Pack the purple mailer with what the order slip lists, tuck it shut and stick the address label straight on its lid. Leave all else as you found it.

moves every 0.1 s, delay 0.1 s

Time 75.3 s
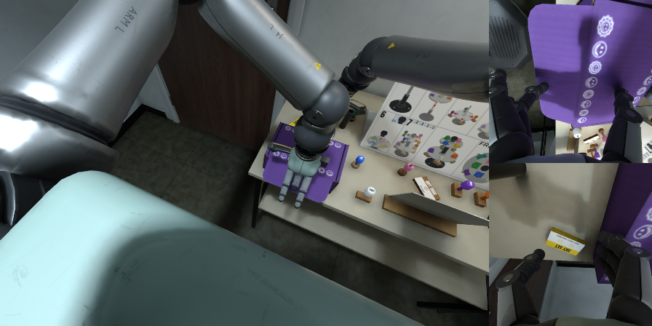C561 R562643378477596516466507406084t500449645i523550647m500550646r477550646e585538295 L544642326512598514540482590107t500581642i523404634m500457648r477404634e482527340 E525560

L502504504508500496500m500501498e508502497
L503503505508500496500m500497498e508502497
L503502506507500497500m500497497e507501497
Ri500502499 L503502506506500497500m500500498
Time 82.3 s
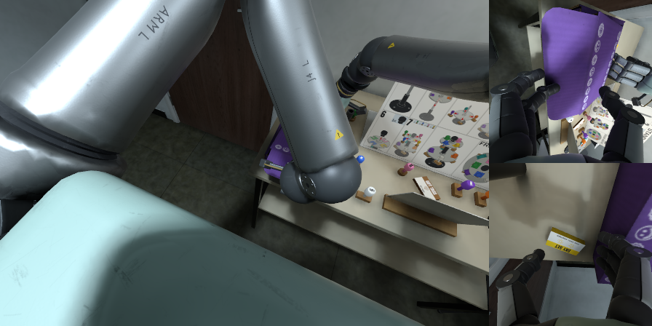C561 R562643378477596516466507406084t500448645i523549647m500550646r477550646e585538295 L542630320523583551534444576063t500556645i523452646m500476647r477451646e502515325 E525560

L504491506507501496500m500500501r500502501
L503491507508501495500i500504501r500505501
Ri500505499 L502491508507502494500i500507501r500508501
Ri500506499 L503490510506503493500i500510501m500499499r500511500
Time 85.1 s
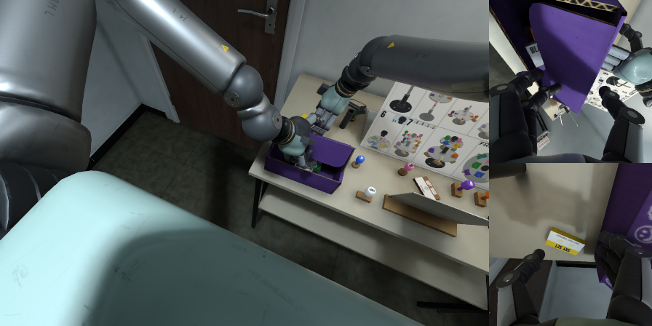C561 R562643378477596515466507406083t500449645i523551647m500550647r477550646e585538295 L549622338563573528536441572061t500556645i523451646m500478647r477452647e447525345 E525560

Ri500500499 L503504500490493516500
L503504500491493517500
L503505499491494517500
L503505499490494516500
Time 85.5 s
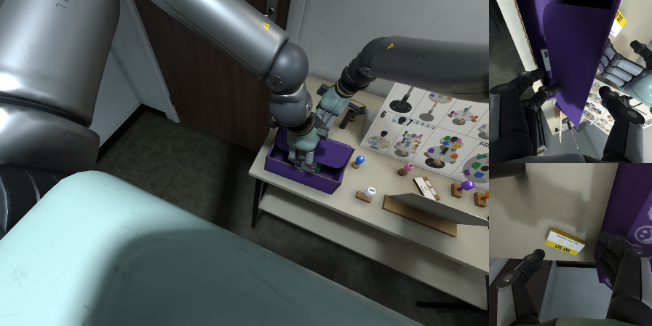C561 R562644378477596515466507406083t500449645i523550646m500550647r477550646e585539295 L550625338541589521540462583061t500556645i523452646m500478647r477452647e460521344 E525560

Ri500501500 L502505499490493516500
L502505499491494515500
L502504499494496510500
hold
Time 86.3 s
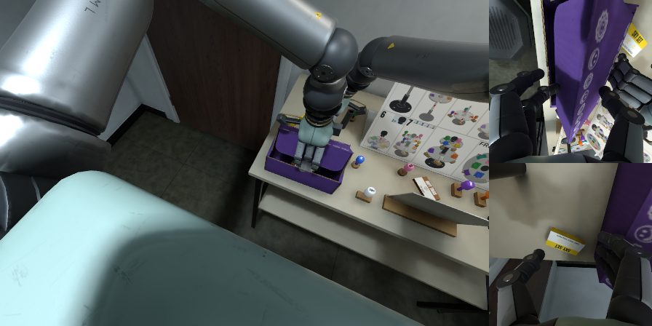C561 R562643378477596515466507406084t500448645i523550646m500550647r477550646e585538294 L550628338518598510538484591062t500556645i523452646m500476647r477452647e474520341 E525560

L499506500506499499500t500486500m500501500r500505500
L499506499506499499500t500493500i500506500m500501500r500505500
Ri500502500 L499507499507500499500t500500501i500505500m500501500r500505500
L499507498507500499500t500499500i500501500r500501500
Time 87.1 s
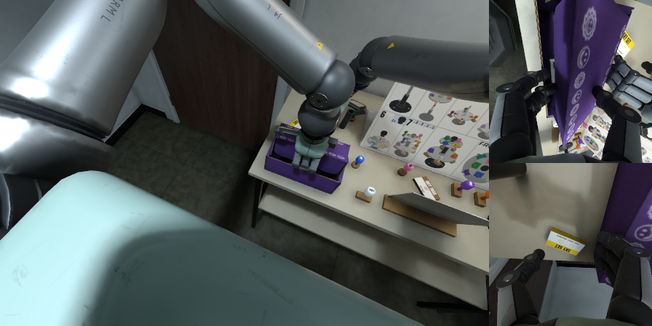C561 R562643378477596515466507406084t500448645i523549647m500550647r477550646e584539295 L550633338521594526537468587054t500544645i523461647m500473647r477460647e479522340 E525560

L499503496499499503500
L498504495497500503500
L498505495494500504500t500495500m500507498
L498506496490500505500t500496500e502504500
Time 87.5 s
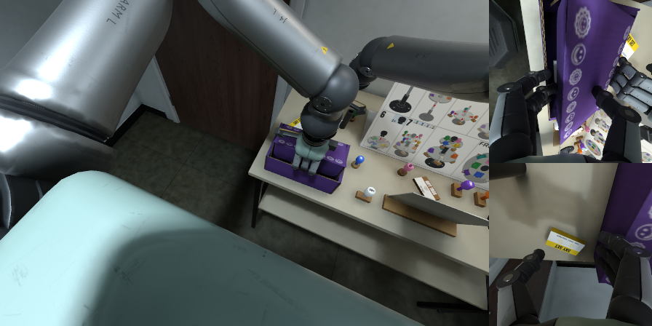C561 R562643378477596515466507406084t500448645i523550647m500550647r477550646e584539295 L549635337517596524537472588053t500544645i523462647m500474648r477461647e481523339 E525560

L498505496485500507500t500497500i500499500m500505499r500499500e501506501
L498503497482500509500t500498500
L499504498484500507500
L500507499488500505500
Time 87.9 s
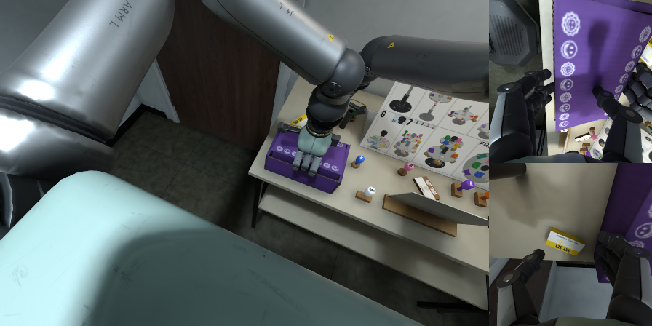C561 R562643378477596515466507406084t500448645i523550647m500550647r477550646e585538295 L549636335507600504539494592058t500546645i523462647m500470648r477461647e481524340 E525560

L500508500491499503500t500494500m500510498r500501500
L500507501492499503500t500493500i500501500m500511497
L500504500t500493500
Lt500496500m500485500
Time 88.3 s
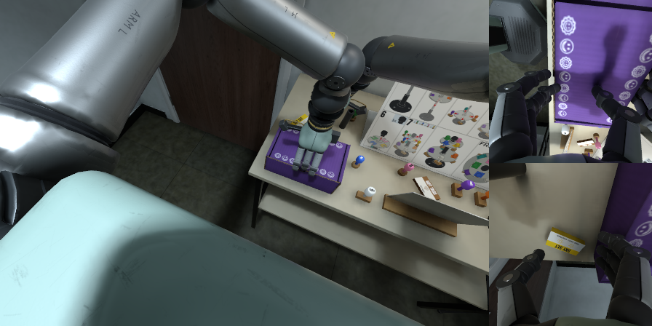C561 R562643378477596515466507406084t500448645i523550647m500550647r477550646e584538294 L549638336503600493538505592047t500543645i523462647m500478646r477461647e482528340 E525560

Lt500497501
Lt500496501
R500497499t500502500i500500499m500498500r500498500 L499501497t500497501i500499500m500492500r500499500
R501488500t500505500i500496500m500495500r500494500 L499494497498501501500t500500501i500495500m500493500r500496500
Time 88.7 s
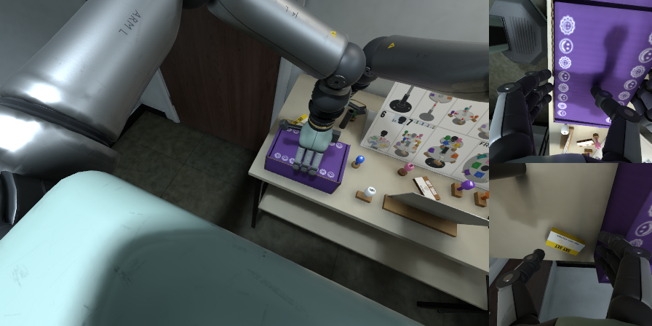C561 R562643378477596515466507406084t500448645i523550647m500550647r477550646e585538294 L549638336503600493538505592061t500542645i523462647m500463647r477461647e483528340 E525560

R504477500500500500500t500509500i500492500m500491500r500491500 L498485497t500505500i500492500m500491500r500493500
R507464498t500511500i500489500m500489500r500489500e509486495 L496471500t500510500i500489500m500489500r500490500
R510457492500503501500i500488500m500488500r500488500e520485490 L490463502501500500500t500513500i500488500m500488500r500489500
R518459477501512504500t500507500i500488500m500488500r500488500e546483476 L475467507502500500500
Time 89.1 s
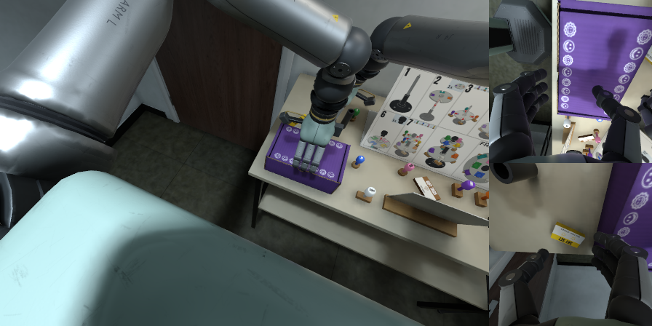C561 R564632378477596516465507406066t500457645i523542647m500541647r477540646e587533293 L548629336503600492539507592076t500547646i523454647m500453647r477454647e481524339 E525560

R526465461502520506500t500506500i500488500m500488500r500488500 L461476511503500501500r500495500
R531469451503525507500t500508500i500489500m500495500r500495500 L452482514504500501500
R531471445503528508500t500510500i500495500m500495500r500495500 L448485516505500501500
R531473443503529510500t500503500i500499500m500499500r500499500 L450488515504500500500e456488499
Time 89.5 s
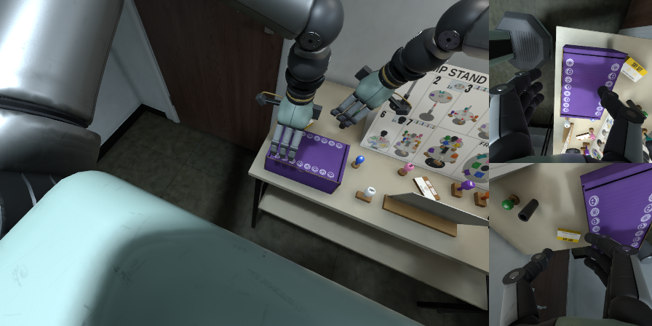C561 R576617362475593527437506422048t500464645i523529647m500530647r477529647e612524276 L530620341502600497539502592090t500554646i523447647m500447647r477448647e465515341 E525560

R531473443503529511500t500505499i500497499m500495499r500495499 L455490513504500500500
R532474443502529512500t500501500i500499500m500499500r500499500 L466492510
R531475445502528513500t500504500i500498500m500498500r500498500e533507422 L477494507502500501500
R530476447502526513500t500504500i500498500m500498500r500499500e524510423 L488497504
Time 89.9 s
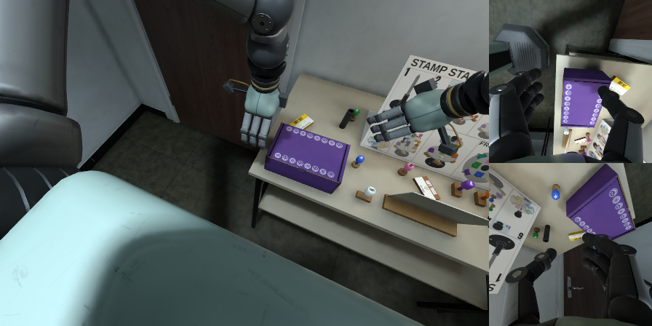C561 R591605338475587543410495457041t500468644i523527646m500527646r477527646e637525244 L513615347502600502539497592090t500555646i523447647m500447647r477448647e447510340 E525560

R527478452502523513500t500512498i500494499m500494499r500494499e515515429 L497499500
R521483463502518510500t500501500i500499500m500499500r500499500e508515444
R514489474501512507500t500503500i500499500m500499500r500499500
R506494487500507503500t500497501i500502501m500502501r500502501
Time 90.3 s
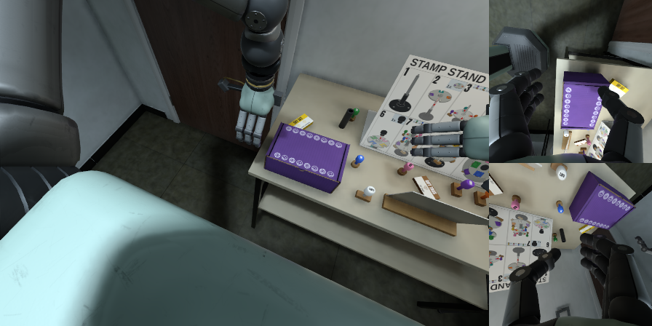C560 R601596320477581554403480487031t500475644i523524646m500524646r477524646e644531213 L511615348502600503539497592090t500555646i523447647m500447647r477448647e444510340 E525560

R500498497500502501500
Rm500502500
R499499499i500501500m500501500r500501500
hold
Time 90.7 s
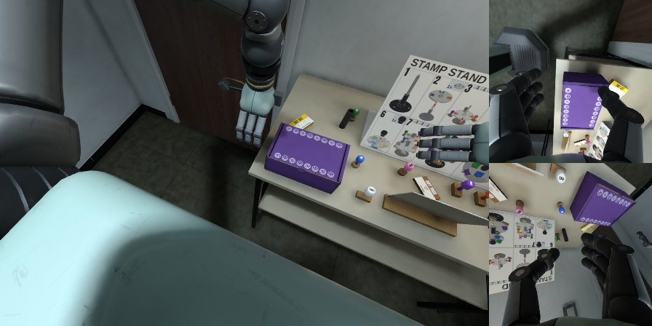C561 R603595318477580555403478491035t500473645i523525647m500526647r477525647e644532207 L512615348501600503539497592090t500555646i523447647m500447647r477448647e444510340 E525560

B501495500
B503485501
B505474503
R504501499 B508464504
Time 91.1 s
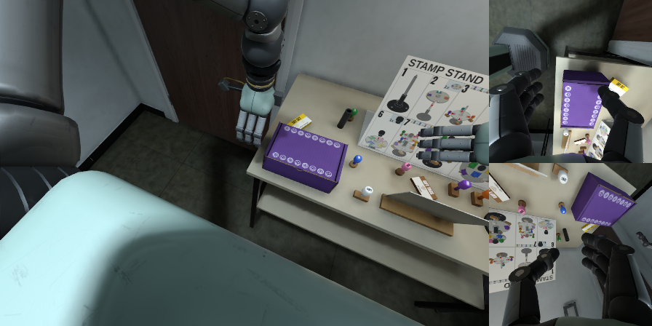C561 R603595318477581555403479490035t500473645i523526647m500526647r477526647e645532207 L512615348502600503539497592090t500555646i523447647m500447647r477448647e445510340 E525560

L504499498 B510454504
B512446504
B513442505
B514439506
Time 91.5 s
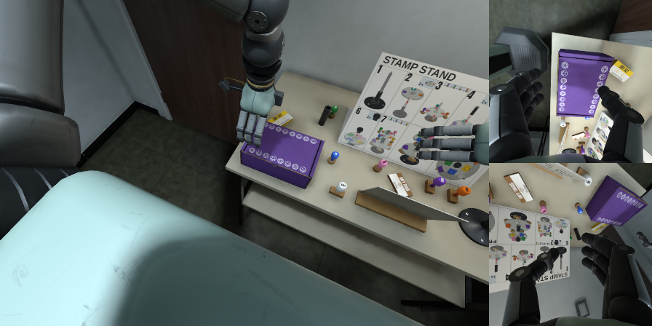C561 R603595318477581555403478491035t500473645i523526647m500526647r477526647e641532208 L512615348502600503539497592090t500555646i523447647m500447647r477448647e442510341 E525560

B514437506
B513438506
B513440505
B512444505
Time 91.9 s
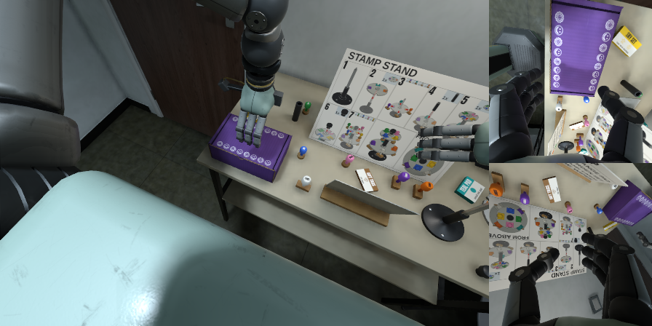C561 R603595318477580555403478490035t500473645i523526647m500526647r477526647e640532208 L511615348501600503539497592090t500555646i523447647m500447647r477448647e441510341 E525560

B511451504
B509459504
B507469503
B504479502
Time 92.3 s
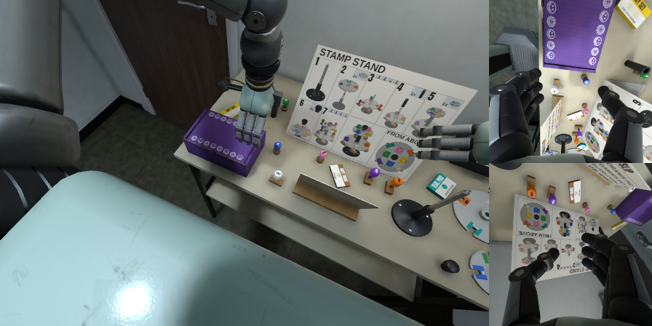C560 R602596318476580555403478490035t500473645i523526647m500526647r477526647e641532208 L511615348501600503539497592090t500555646i523447647m500447647r477448647e441510341 E525560

B502490501
hold
hold
hold
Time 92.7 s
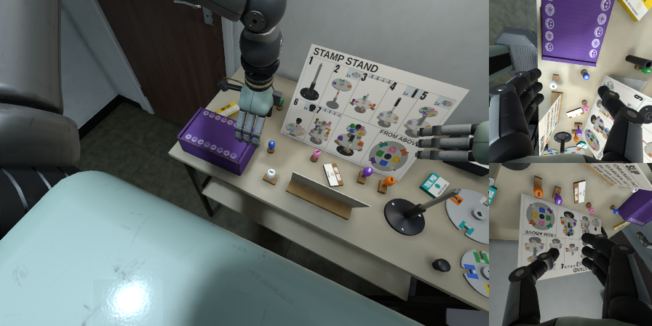C561 R602595318477580555403478490036t500473645i523526647m500526647r477526647e644532208 L511615348501600503539497592090t500555646i523447647m500447647r477448647e443510340 E525560

hold
hold
hold
hold
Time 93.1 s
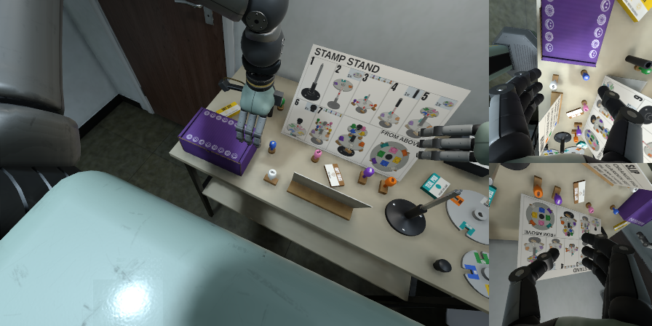C561 R603595318477580555403478490036t500473645i523526647m500526647r477526647e644532208 L511615348501600503539497592090t500555646i523447647m500447647r477448647e444510340 E525560

hold
hold
E488498
E462495
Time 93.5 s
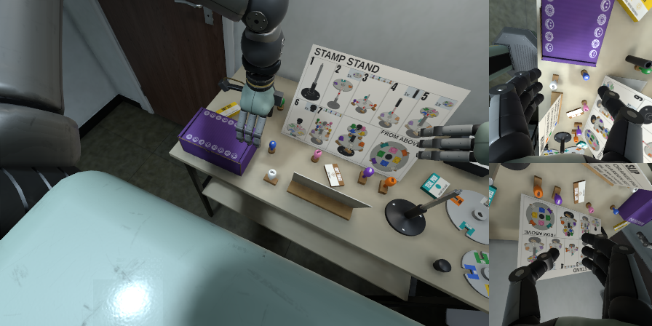C561 R603595318477580555403478490036t500473645i523526647m500526647r477526647e644532208 L511615348501600503538497592090t500555646i523447647m500447647r477448647e444510340 E525560

E431491
E409488
E408487
E428490
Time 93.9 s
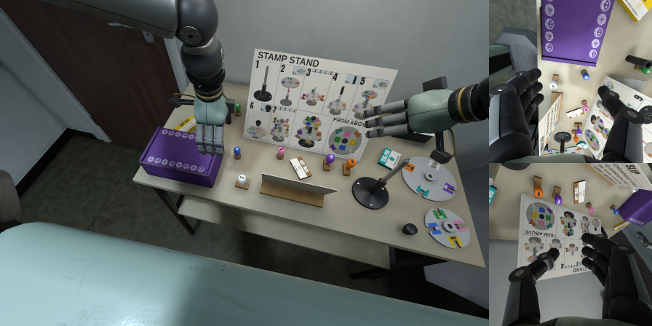C558 R574596342462580546410478463036t500473645i523526647m500526647r477526647e645533248 L478616345501600503511497599090t500555646i523447647m500447647r477448647e416511318 E508558

hold
hold
hold
hold
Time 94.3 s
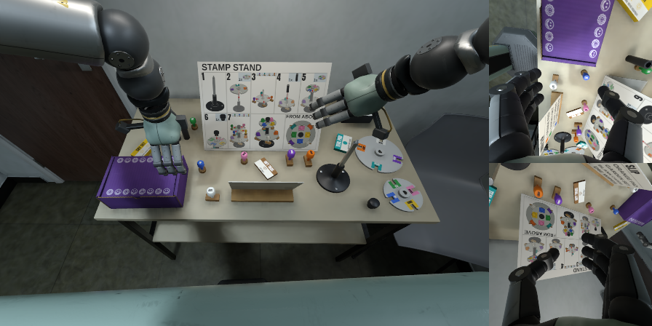C557 R552596353454580537419478446036t500473645i523526647m500526647r477526647e640533275 L457616337500600503491497600090t500555646i523447647m500447647r477448647e401511299 E497556

hold
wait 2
R508502503499504504500 L491500501
R518505508497510508500 L481501504
R530508513495516514500 L470501508500501500500e479513492
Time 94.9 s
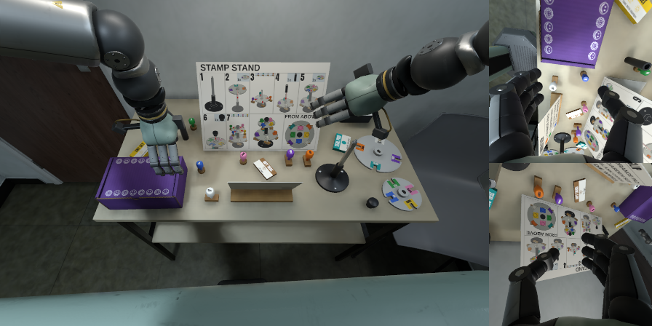C557 R554597355452579538417474450036t500473645i523526647m500526647r477526647e640535274 L454617338500600503491497600090t500555646i523447647m500447647r477447647e400511298 E497556

R540511518494521519500 L459502511e474516489
R548514521493525522500 L450504514500501500500e475512486
R553516524492528524500 L444503516e475512484
R553518525492528525500 L443503516500502501500e476518486
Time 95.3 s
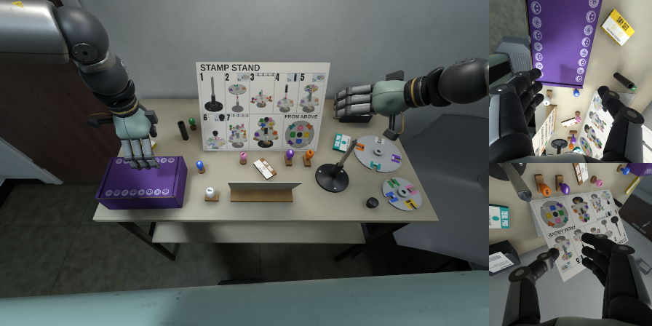C557 R572602364445569548418446482036t500473645i523526647m500526647r477526647e645543263 L436618343500600503492497600090t500555646i523447647m500447647r477447647e390516293 E497556

R553521526492526525500 L442504515500502501500e481514487
R551524526492524524500 L443504516e487509490
R550528525492522524500 L443503516501501500500e490507492
R547532525493520524500 L448503514500502500500e493509496
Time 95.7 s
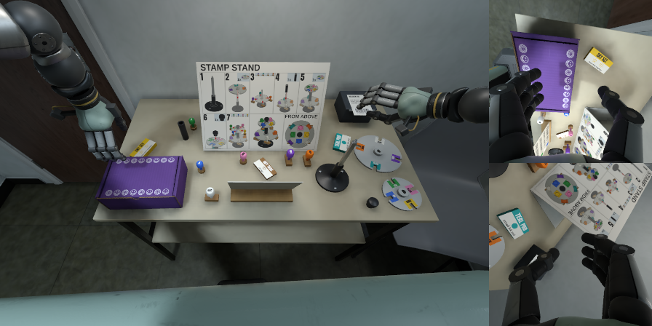C557 R596612377443555561444419519036t500473645i523526647m500526647r477526647e647548258 L411620351500600503494497600090t500555646i523447647m500447647r477447647e381522286 E497556

R545534525493518523500 L456503512e495512499
R543535525493516522500 L467502509
R540536524494514521500 L478501506
R530537522496511518500 L488500503501501501500
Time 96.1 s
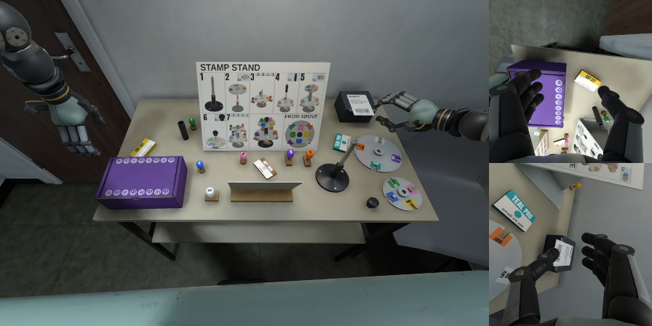C557 R616627388442543570481410539036t500473645i523526647m500526647r477526647e644553268 L393621356501600503496497600090t500555646i523447647m500447647r477447647e378526284 E497556

R518536519498508513500 L496499500
R505530513499505507500
R497522508
R495510505
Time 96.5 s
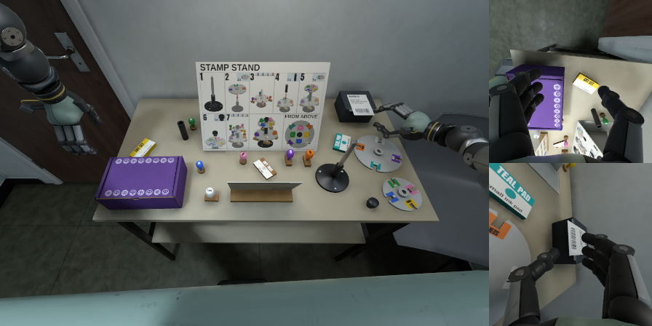C557 R622642395442536573500410544036t500472645i523526647m500526647r477526647e635569281 L391621356500600504497496600090t500555646i523447647m500447647r477447647e377526284 E497556

hold
hold
hold
hold
hold
